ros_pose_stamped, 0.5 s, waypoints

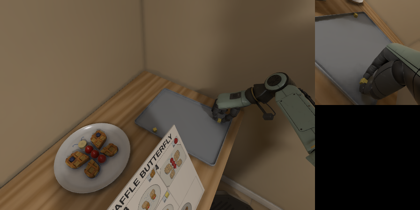R 435 -90 26, 3 -5 -100, 79 61 0, 3, tips 19 40 149, 21 72 151, 8 52 89, -13 48 80. Base. Camera 217 390 593, 57 -36 -74, -52 -85 2
pose: {position: {x: 0.4351, y: -0.0898, z: 0.0263}, orientation: {x: 0.443, y: 0.896, z: -0.014, w: 0.024}}
gripper: {position: 0.0035}
thumb: {thumb_x: 0.0194, thumb_y: 0.0396, thumb_z: 0.1491}
index: {index_x: 0.0214, index_y: 0.0719, index_z: 0.1510}
middle: {middle_x: 0.0081, middle_y: 0.0525, middle_z: 0.0893}
ring: {ring_x: -0.0133, ring_y: 0.0483, ring_z: 0.0798}
base: {forward: 0.0000, left: 0.0000, turn_left: 0.000}

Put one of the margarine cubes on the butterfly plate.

pose: {position: {x: 0.4355, y: -0.0892, z: 0.0406}, orientation: {x: 0.443, y: 0.896, z: -0.014, w: 0.024}}
gripper: {position: 0.0005}
thumb: {thumb_x: 0.0203, thumb_y: 0.0450, thumb_z: 0.1475}
index: {index_x: 0.0224, index_y: 0.0644, index_z: 0.1496}
middle: {middle_x: 0.0081, middle_y: 0.0525, middle_z: 0.0844}
ring: {ring_x: -0.0132, ring_y: 0.0483, ring_z: 0.0762}
